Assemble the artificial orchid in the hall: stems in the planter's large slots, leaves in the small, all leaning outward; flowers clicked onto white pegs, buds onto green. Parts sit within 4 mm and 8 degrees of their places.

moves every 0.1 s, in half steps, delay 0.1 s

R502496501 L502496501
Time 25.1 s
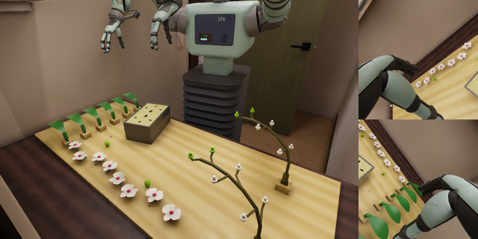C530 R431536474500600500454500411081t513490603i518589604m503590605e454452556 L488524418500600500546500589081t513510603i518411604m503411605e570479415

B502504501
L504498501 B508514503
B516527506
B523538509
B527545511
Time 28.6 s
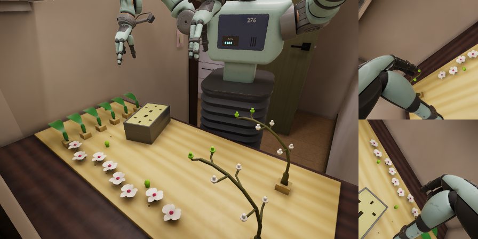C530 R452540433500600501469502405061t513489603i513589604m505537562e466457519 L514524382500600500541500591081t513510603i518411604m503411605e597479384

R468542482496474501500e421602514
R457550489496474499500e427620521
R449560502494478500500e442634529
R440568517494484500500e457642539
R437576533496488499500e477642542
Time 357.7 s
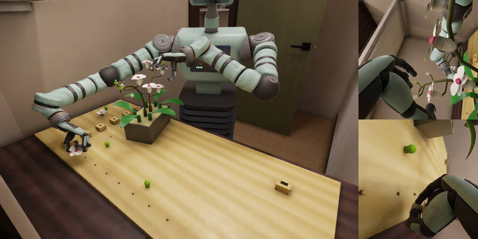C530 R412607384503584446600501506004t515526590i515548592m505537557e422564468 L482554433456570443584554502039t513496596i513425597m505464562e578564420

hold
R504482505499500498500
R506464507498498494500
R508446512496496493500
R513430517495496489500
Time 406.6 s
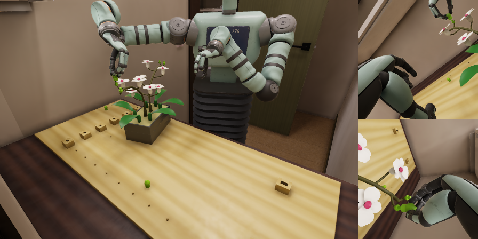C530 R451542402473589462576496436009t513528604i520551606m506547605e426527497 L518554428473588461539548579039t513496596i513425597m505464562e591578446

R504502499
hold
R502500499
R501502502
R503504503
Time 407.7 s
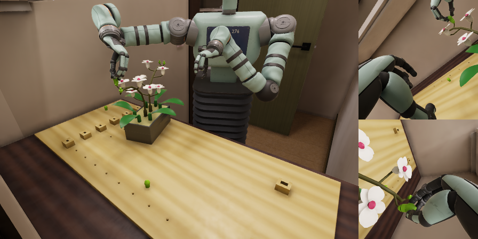C530 R451545401474589462576495436009t513528604i520551606m506547605e426528498 L518554428473588461539548579039t513496596i513425597m505464562e591578446

R500506500498500499500t502517494i498490496m499494497
R501514498m499493497
R501516498t503519493i498489496m500493497
R501514498t505521492i498487495m500492496
Rt505523491i498486495m500491496
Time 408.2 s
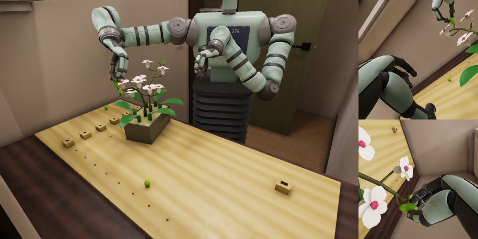C530 R450546401474588460576493436007t511529604i520550605m504547605e426529498 L518554428473588461539548579039t513496596i513425597m505464562e591577446

hold
R504498507t506522490m500490495
R505490511
R505492509
hold
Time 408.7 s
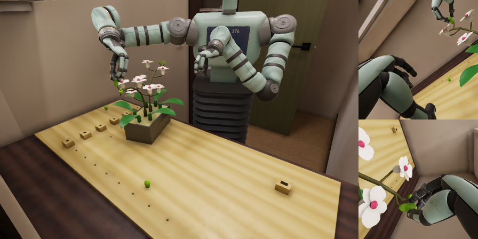C530 R450545401475588461576493436006t512530604i521550606m505547605e426529499 L518554428473588461539548579039t513496596i513425597m505464562e591578446

hold
Rt503517494i497489496m499493497
Rt501506498i499496499m500498499
Rt500499500i500501500m500501500
Rt500499500i500501500m500502500
Rt500499500i500502500m500502500
Rt500498500i500502500m500503500
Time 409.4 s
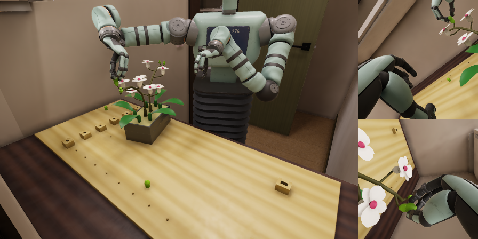C530 R451545401475588461576493436010t512528604i522552606m505548605e426528499 L518554428473588461539548579039t513496596i513425597m505464562e591578446

Rt501495500i500505500m501508500
Rt501495500i499505499m501509500
Rt501497500i499503499
Rt500499500i499500499m500502500
Rt500497500i499502500m500502500
Rt500494500i499505500m499505500
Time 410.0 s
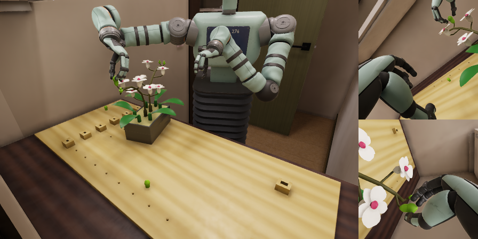C530 R451545401475588461576493436021t513523604i521556605m506557605e426529499 L518554428473588461539548579039t513496596i513425597m505464562e591578446

hold
hold
R502494501m500501500
R501482502
R502470501500502500500
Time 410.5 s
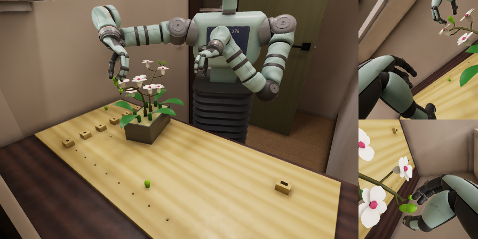C530 R450545401475588461576493436032t513517604i520561605m505562605e426528499 L518554428473588461539548579039t513496596i513425597m505464562e591578446

R509462502500510500500
R516458499500518500500
R532462497501524502500
R546464493501530502500
R556470492501532502500
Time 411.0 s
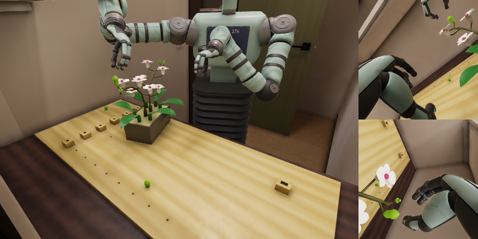C530 R455535401468588466566494425032t513517604i520562605m505562605e426523496 L518554428473588460539548579039t513496596i513425597m505464562e591578446

R562474491501532502500
R559476489501530502500
R554478491502526501500
R546482493501522502500
R538484495500516500500
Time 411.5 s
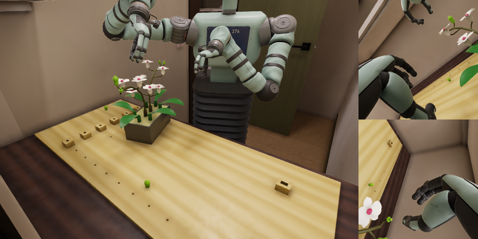C530 R469530398458588477543497410032t513517604i520562605m505562605e432517482 L518554428473588461539548579039t513496596i513425597m505464562e591578446

R529486498500510500500
R521490500500508500500
hold
R504496501
hold
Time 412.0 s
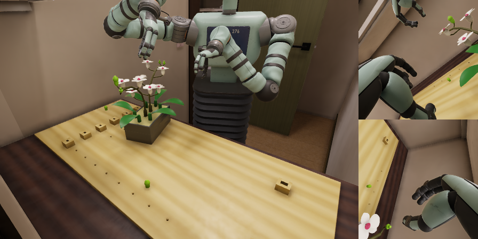C530 R474528397456588481535497406032t513517604i520562605m505562605e435514475 L518554428473588461539548579039t513496596i513425597m505464562e591578446

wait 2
R504498501 L502498501
Re502502499 Le512490497
R503498503e501496502 Le519482494
R503498503e500492506 L503498503e526474495
Re502490506 Le530472496
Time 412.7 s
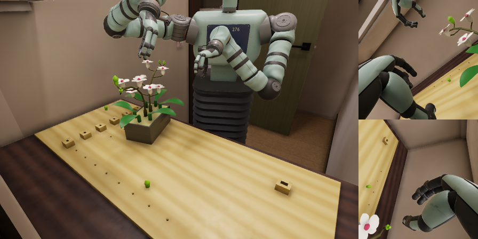C530 R474528397457588481535497406032t513517604i520562605m505562605e436514476 L518554428473588460539548579039t513496596i513425597m505464562e593576446

Re502486506 L502500501e532466495
Re502486508 Le534460494
Re502486508 Le532458497
Re502484508 Le531456499
Re502482508 Le529454500
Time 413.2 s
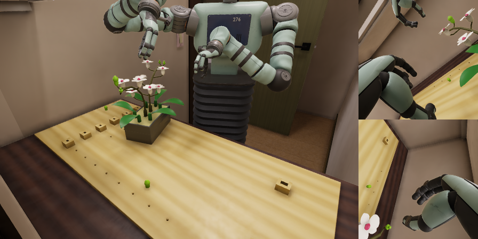C530 R474528397457588481535497406032t513517604i520562605m505562605e436510478 L518555428473588460539548578039t513496596i513425597m505464562e601566445

Re502480508 Le527454501
Re502482508 Le525454499
Re502484508 Le521458500
R502496501e502486506 L502496501e517462501
Re502486506 Le515466502
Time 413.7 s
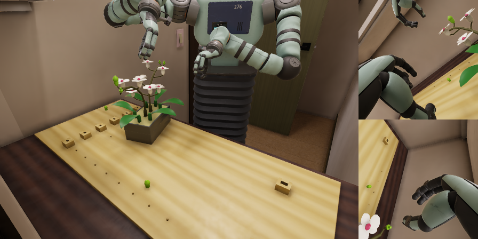C530 R474528397457588481535497406032t513517604i520562605m505562605e436504480 L518555428473588460539548579039t513496596i513425597m505464562e607554446

Re501488504 Le511472501
R503496503e502492501 Le508478500
Re502498501
R502494501
hold
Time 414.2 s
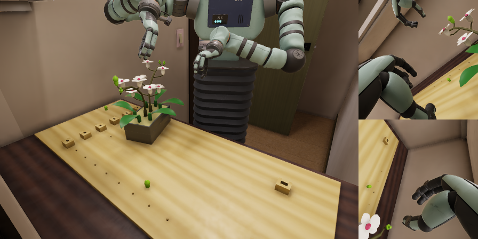C530 R474528397457588481535497406032t513517604i520562605m505562605e437501481 L518554428473588460539548578039t513496596i513425597m505464562e610547446

hold
hold
L503494503
hold
R503496503 B501503500
L502496501 B506512500
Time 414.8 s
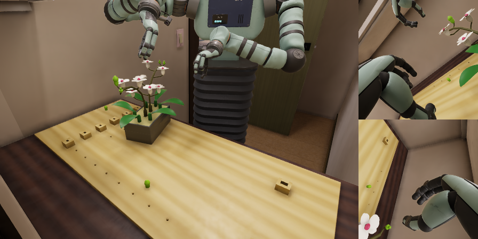C530 R474528397457588481535497406032t513517604i520562605m505562605e437501481 L518554428473588461539548579039t513496596i513425597m505464562e610547446

B513524500
B520536500
B525545500
B527550500
B527551501
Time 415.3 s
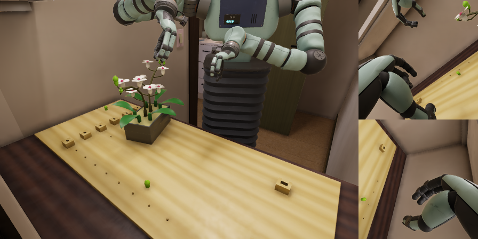C530 R490528385457588481535497406032t513517604i520562605m505562605e450501470 L534554416473588460539548579039t513496596i513425597m505464562e624547435

B526547501
B522540500
B516529500
B509517500
hold
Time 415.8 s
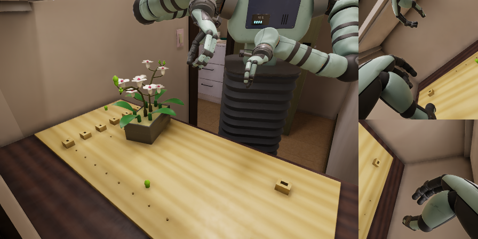C530 R510528368456588481535497406032t513517604i520562605m505562605e470501454 L554554399472588461539548579039t513496596i513425597m505464562e644547419

hold
hold
hold
hold
hold
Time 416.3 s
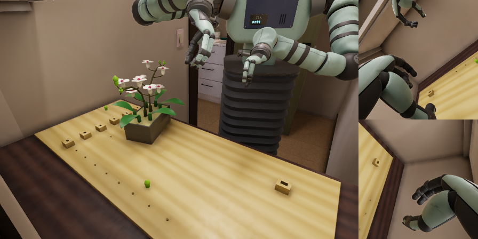C530 R508528369457588480535496406032t513517604i520562605m505562605e472501453 L553554401473588460540548578039t513496596i513425597m505464562e645547418

hold
hold
hold
hold
R496508499502504499500
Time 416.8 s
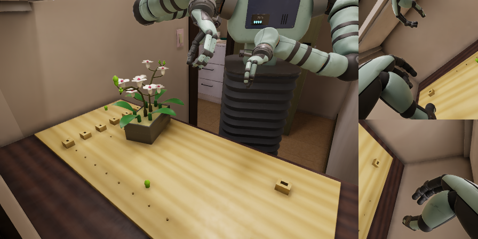C530 R509528369457588481535497406032t513517604i520562605m505562605e472501453 L553554400473588460539548579039t513496596i513425597m505464562e645547418

R491524492502510501500
R485542485504514501500
R480556481506518500500
R470568475507522502500
R463578473507524502500
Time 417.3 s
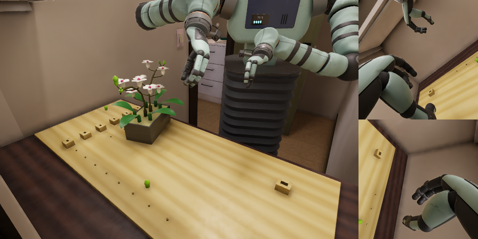C530 R504539365455589490523501403032t513517604i520562605m505562605e474505451 L553554400473588461539548579039t513496596i513425597m505464562e645547418

R462582476505524503500
R462584476503522503500
R462584478503520503500
R462586482501518504500
R460584484499516502500
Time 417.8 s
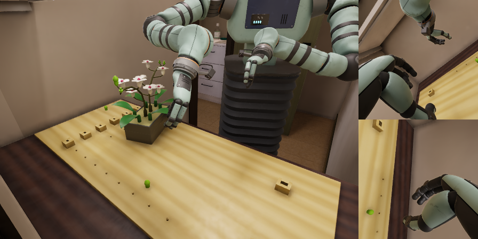C530 R493563359452588505502507400032t513517604i520562605m505562605e480516446 L553554400473588460539548579039t513496596i513425597m505464562e645547418

R459586487497514503500
R459586489497512503500
R459584493495512504500
R462578498493508504500
R468570499492506502500
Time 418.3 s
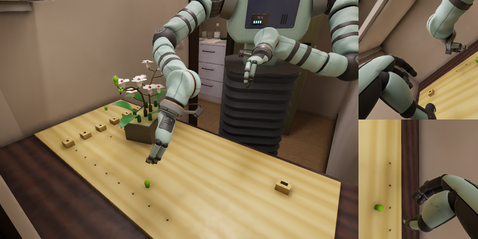C530 R481587355451587509489504401032t513517604i520562605m505562605e488526444 L553554400473588460539548579039t513496596i513425597m505464562e645547418

R475560501494504502500
R482546503494502502500
R488530503
R497518503
R501506502498500501500
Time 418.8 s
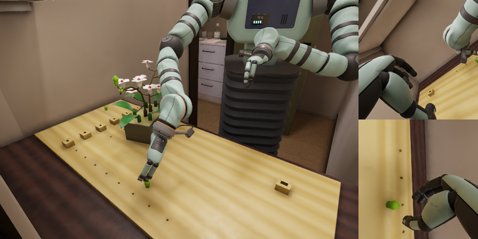C530 R475601355451587507486500401032t513517604i520562605m505562605e494532443 L553554400473588460539548579039t513496596i513425597m505464562e645547418

R502500501
hold
hold
R505506503
R507516502
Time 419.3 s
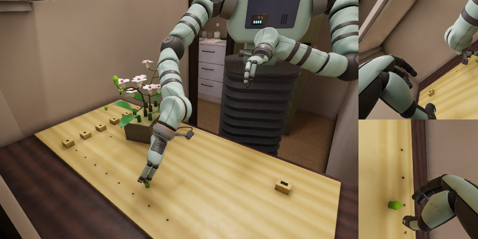C530 R475603355450587507486500401032t513517604i520562605m505562605e495533442 L553554400473588460539548579039t513496596i513425597m505464562e645547418

R504520501
R502522501
R502518501
R502512501
hold
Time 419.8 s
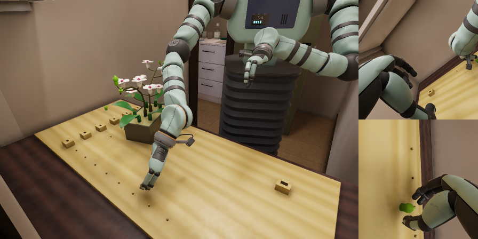C530 R475609355450587507486500401032t513517604i520562605m505562605e500535440 L553554400473588460539548579039t513496596i513425597m505464562e645547418

hold
R503496503
Rt500505500i500496500m500496500
hold
Rm500496500
Rt500504500i500496500m500496500
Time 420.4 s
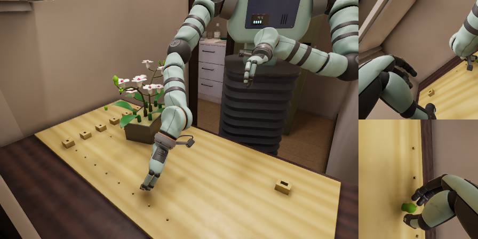C530 R475610355450587507486500401025t513521604i520558605m505559605e501535440 L553554400473588460539548579039t513496596i513425597m505464562e645547418

Rm500496500
Rt500503500i500497500m500496500
Rt500503500i500496500m500496500
Rt500503500m500496500
Rt500503500i500496500m500496500
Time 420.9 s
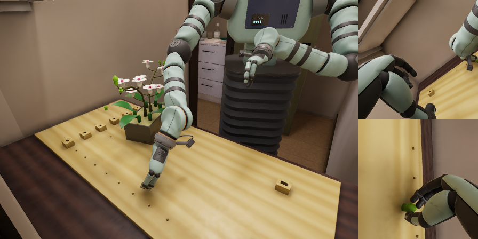C530 R475610355450587507486500401015t513525604i520554605m505553605e501535440 L553554400473588460539548579039t513496596i513425597m505464562e645547418

Rt500503500i500496500m500496500
Rt499500500i500500501m500496500
Rt500499500i500501500m500495500
Rt500501500i500499500m501500500
Rt501507499i500496499m500499499
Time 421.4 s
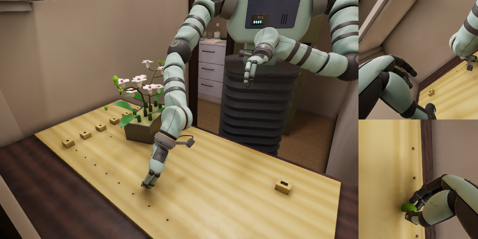C530 R475610355450587507486500401012t513525605i520552606m505548606e501535440 L553554400473588460539548579039t513496596i513425597m505464562e645547418

Rt501508498
Rt500506498
R502494501i499497499m500498499
R502490501t500506499m500497499
R503484503t501506499
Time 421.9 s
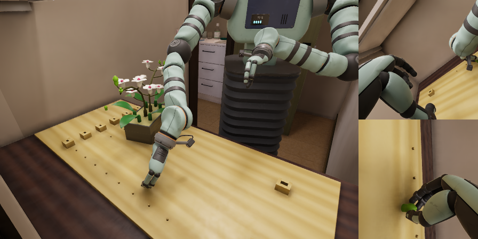C530 R475610355450587507486500401010t513528604i520551605m505549605e501535440 L553554400473588460539548579039t513496596i513425597m505464562e645547418

R501478504i499496499e484488502
R501476504
R502476501t501507498
R501480502
hold
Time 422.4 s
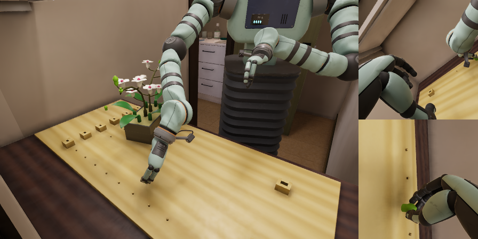C530 R475605355450587507486500401009t513528604i520551606m505548605e497533441 L553554400473588460539548579039t513496596i513425597m505464562e645547418

R503494503
hold
hold
R503480503501502498500
R505462503505502496500
R509442508509502495500
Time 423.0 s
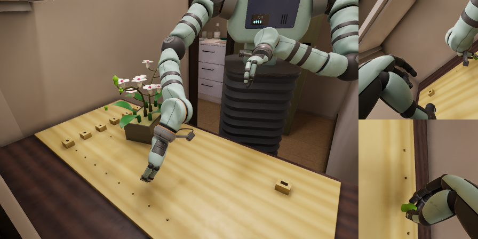C530 R476603355451587507486500401009t513528604i520551606m505548605e495532442 L553554400473588460539548579039t513496596i513425597m505464562e645547418

R510424514510502493500
R510412522510500491500i499495498m500497498
R508402527510498491500t501508498m500496498e450454521
R504398534509494493500t501509497i499494498
R499400540507492494500
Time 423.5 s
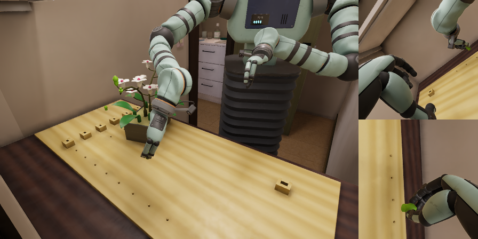C530 R478583359457589515486509401009t513528604i520551605m506548605e484523446 L553554400473588461539548579039t513496596i513425597m505464562e645547418

R492402544503490495500
R487404548501488498500
R479410552499486498500
R473414558496484499500
R464420562494480502500
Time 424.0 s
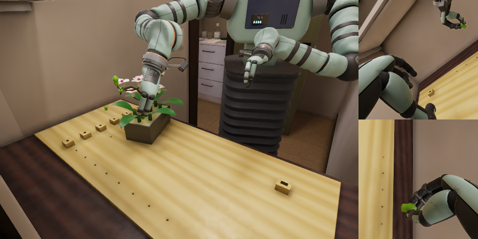C530 R474558371458590511497511401009t513528604i520551605m506548605e470510459 L553554400473588461539548579039t513496596i513425597m505464562e645547418

R458430564493476504500
R453444561489476505500
R454458557489478505500
R459476547491482507500
R468492534493484506500
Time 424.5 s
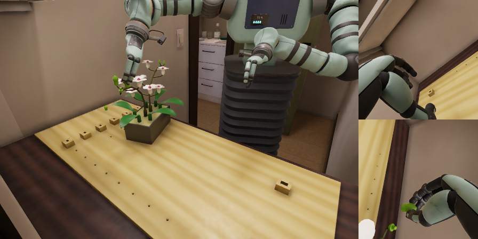C530 R462541387454589494518503402009t513528604i520551605m506548605e461495483 L553554400473588460539548579039t513496596i513425597m505464562e645547418

R483504520495490504500
R495510510496494501500
hold
R501500504
hold
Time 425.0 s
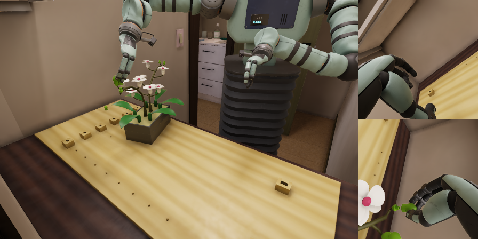C530 R457542391452587486527499404009t513528604i520551605m506548605e460490490 L553554400473588461539548579039t513496596i513425597m505464562e645547418

hold
R503500503
R503504503498500501500
R502504501
R502504501
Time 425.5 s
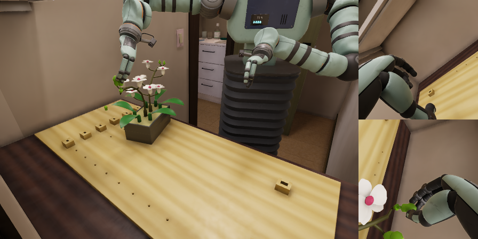C530 R457543392452587486527499404009t513528604i520551605m506548605e460491491 L553554400473588460539548579039t513496596i513425597m505464562e645547418

R500502500
R500500500
R502500499
R502500499
R502502501
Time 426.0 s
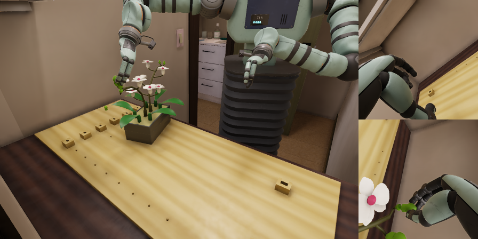C530 R457545391452587486526499404009t513528604i520551605m506548605e460492490 L553554400473588460539548579039t513496596i513425597m505464562e645547418

R503502503
R503500503
hold
hold
R503500503495500504500t502511497i499494498m499495498
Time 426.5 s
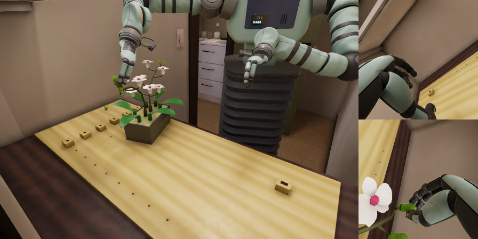C530 R457546391452587486527499404009t513528604i520551605m506548605e460492490 L553554400473588460539548579039t513496596i513425597m505464562e645547418

R506504505489500505500t503518493i498490496m499491496
R504510501t504522491i498488496m499490495
R501516498t503523490i498487495m499490495
R499518496t503522491
R498516499
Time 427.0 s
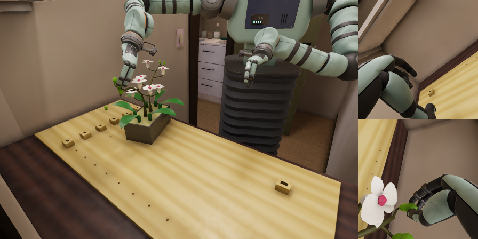C530 R457548390450585481527494404006t513531604i521551605m504548605e460494491 L554554400473588460539548579039t513496596i513425597m505464562e645547418

Rt504520492
R499506504
R503496510
R504486513
R503488512
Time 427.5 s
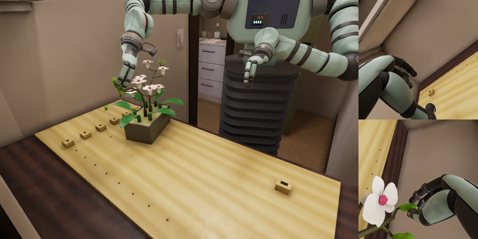C530 R457548391450585481527494404005t513531604i521551605m504547604e460494491 L553554400473588461539548579039t513496596i513425597m505464562e645547418

R504494505501500502500i496485494m501492496
hold
hold
R503498503
Rt502518493i497485495m500494497
